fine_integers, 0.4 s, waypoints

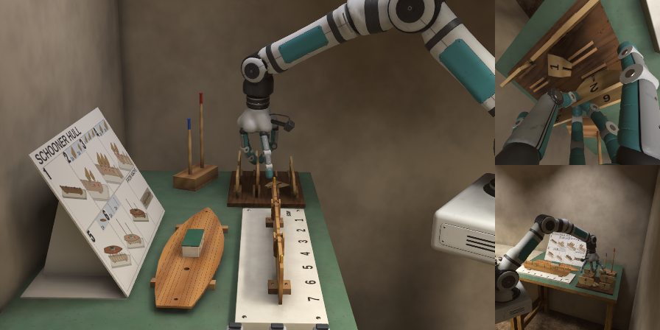R 708 44 102, 10 -13 -99, 79 61 0, 2, tips 0 -10 146, 93 -30 143, 6 7 147, -6 7 147, -94 -30 143. Base. Camera -173 1214 517, 59 -76 -28, -79 -62 1
70806,4370,10173,13191,26796,-1102,238,0,-962,14596,9312,-3045,14326,574,675,14681,-593,689,14696,-9382,-3046,14304,0,0,0

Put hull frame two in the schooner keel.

68627,7200,16322,10648,27825,-1025,0,0,726,13468,8921,-2849,14520,-477,-722,13523,510,-623,13679,-8879,-2907,14548,-20,-74,5
